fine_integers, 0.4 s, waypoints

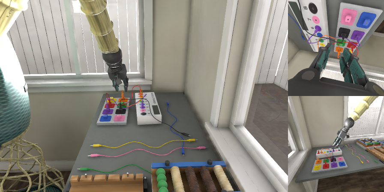R 642 -11 195, 27 46 -85, -87 49 -1, 36. Camera 391 -962 574, 34 85 -41, 93 -38 -2
64211,-1059,19514,-13316,22670,3739,3573

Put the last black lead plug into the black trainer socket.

69268,-7045,21729,-19110,22931,1853,3575
